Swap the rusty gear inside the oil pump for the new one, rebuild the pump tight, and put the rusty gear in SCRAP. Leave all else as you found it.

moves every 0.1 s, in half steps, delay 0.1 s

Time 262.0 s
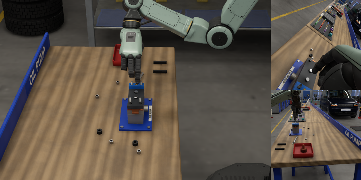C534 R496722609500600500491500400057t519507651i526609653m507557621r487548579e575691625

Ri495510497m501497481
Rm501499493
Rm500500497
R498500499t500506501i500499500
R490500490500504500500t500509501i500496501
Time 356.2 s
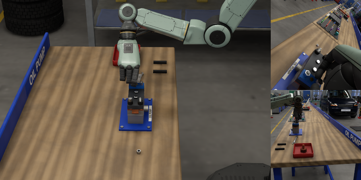C534 R493735611500600500499500400005t523540629i524576631m508552589r486548580e571689626

R467500501
R480500500
hold
hold
hold
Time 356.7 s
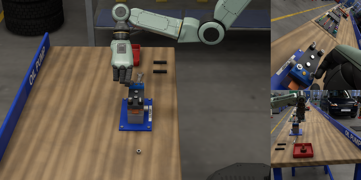C534 R488735611500600500499500400004t522540629i524574631m508552589r486548580e567687627

R500500483
R504500471
R526500477
R544500494
R539502514
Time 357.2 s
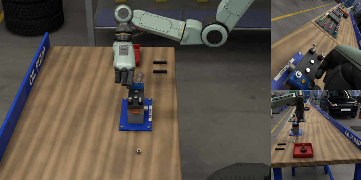C534 R492734607499600500499500400008t517536630i524574631m508552589r486548580e572689625

R520502527t506504499
R492500524t503503499
R475502511t500500499
R466502503t499500500
R464500499
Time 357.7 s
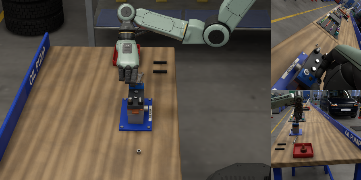C534 R491735611500600500499500400006t522539628i523576631m508552589r486548580e570688626

R480500483
R499500470
R526500477
R545498493
R538500515t504502499
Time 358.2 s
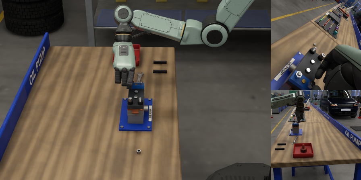C534 R492735607499600500499500400008t517535630i524574631m508552589r486548580e572689625

R518502526t506504498
R492502521
R475502511t500501500
R468500504t499500500
R464500499
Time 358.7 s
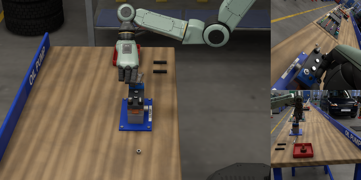C534 R491735611500600500499500400005t523539629i523576631m508552589r486548580e570688626

R480500483
R501498471
R526498477
R543500492
R538502513
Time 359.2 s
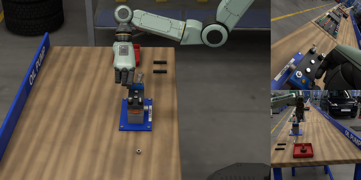C534 R492735607499600500499500400008t517536630i524574631m508552589r486548580e572689625

R520504527t506504499
R492502524t503503499
R475500511t501501500
R466500503t499500500
R464500499
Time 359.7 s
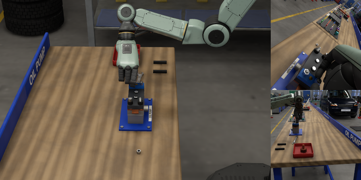C534 R491735611500600500499500400005t523540629i523576631m508552589r486548580e570688626

R480500483
R499498470
R526498477
R545500493
R538502515
